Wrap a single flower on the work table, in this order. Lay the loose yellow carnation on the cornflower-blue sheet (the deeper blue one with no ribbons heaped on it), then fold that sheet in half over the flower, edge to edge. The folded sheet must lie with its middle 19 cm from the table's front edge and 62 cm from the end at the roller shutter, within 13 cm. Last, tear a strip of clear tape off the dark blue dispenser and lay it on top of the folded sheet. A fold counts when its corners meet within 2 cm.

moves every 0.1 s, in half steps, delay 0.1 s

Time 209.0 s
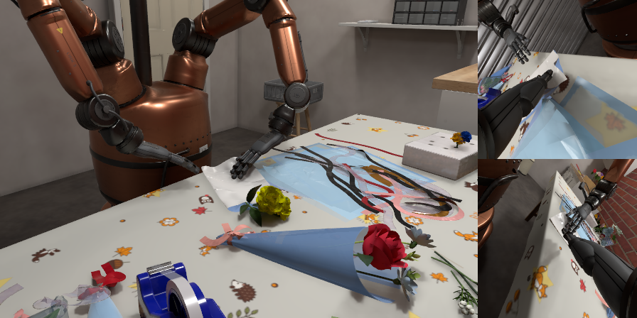C520 R454594462507600502592493538025t547587562i523621581m504628586r485622582e397481459 L514601494503600502584497554025t546413562i522380581m504372587r485379582e517491542

hold
R515496500499504502500 L499498502m499505505
R538492498501512502500 L499490502
R561486498501522504500 L505480504m500504503
R580484497498530506500 L514470510500502500500
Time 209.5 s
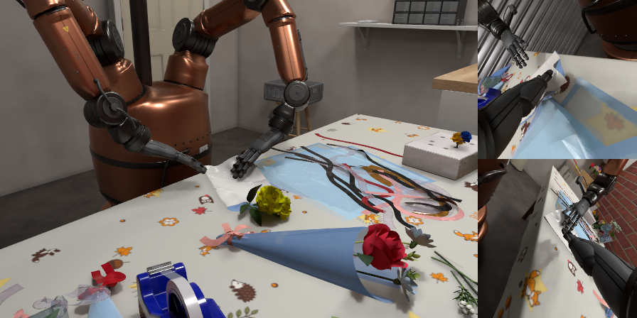C520 R462592461505600502595495529025t547587562i523621581m504628586r485622582e400481459 L515599494504600502584496554022t546413562i522380581m503376591r485379582e517489542

R590492496498532506500 L527476524496504507500m501496496
R597506496499528504500e488578461 L538494542491506516500m500495495
R590516496499522504500e489598458 L540506544489506518500m500496496
R576518494497518503500e511588468 L532510536492504514500m500498498
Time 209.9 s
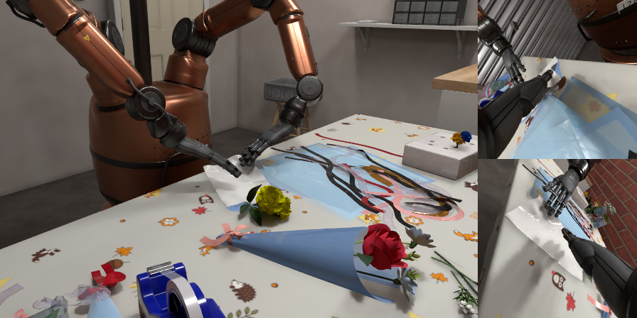C520 R480593461501600501599498511025t547587562i523621581m504628586r485622582e401490455 L521596501496600498586505551024t546413562i522380581m504373587r485379582e521489548

R561518496498514501500e524566480 L520512524495504511500
R546516498500510500500 L507518512
R527510499500506500500 L497516503
hold
